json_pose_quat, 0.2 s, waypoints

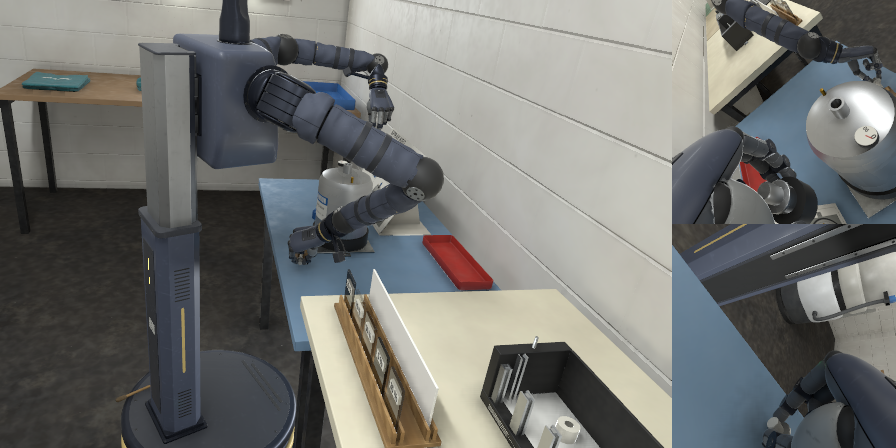R 235 -73 750, 24 44 -86, -88 48 0, 2, tips 18 34 124, 16 56 125, 7 45 63, -10 43 56, -22 42 51. L 599 113 1057, 0 0 -100, 42 91 0, 34, tips 15 -22 124, 24 -71 125, 6 -71 125, -10 -42 56, -22 -42 51. Base. Camera -510 -1206 1502, 55 72 -42, 82 -56 10
{"right": {"position": [0.235, -0.073, 0.750], "rotation": [0.223, -0.494, 0.830, 0.135], "gripper": 0.002, "thumb": [0.018, 0.034, 0.124], "index": [0.016, 0.056, 0.125], "middle": [0.007, 0.045, 0.063], "ring": [-0.010, 0.043, 0.056], "little": [-0.022, 0.042, 0.051]}, "left": {"position": [0.599, 0.113, 1.057], "rotation": [0.001, 0.214, 0.977, -0.002], "gripper": 0.034, "thumb": [0.015, -0.022, 0.124], "index": [0.024, -0.071, 0.125], "middle": [0.006, -0.071, 0.125], "ring": [-0.010, -0.042, 0.056], "little": [-0.022, -0.042, 0.051]}, "base": [0.000, 0.000, 0.000]}

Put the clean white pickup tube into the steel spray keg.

{"right": {"position": [0.236, -0.073, 0.750], "rotation": [0.229, -0.453, 0.853, 0.124], "gripper": 0.000, "thumb": [0.020, 0.045, 0.121], "index": [0.018, 0.047, 0.122], "middle": [0.007, 0.044, 0.063], "little": [-0.021, 0.042, 0.051]}, "left": {"position": [0.599, 0.112, 1.058], "gripper": 0.020, "thumb": [0.016, -0.044, 0.118], "index": [0.022, -0.058, 0.122], "middle": [0.006, -0.060, 0.121], "ring": [-0.011, -0.043, 0.056]}}
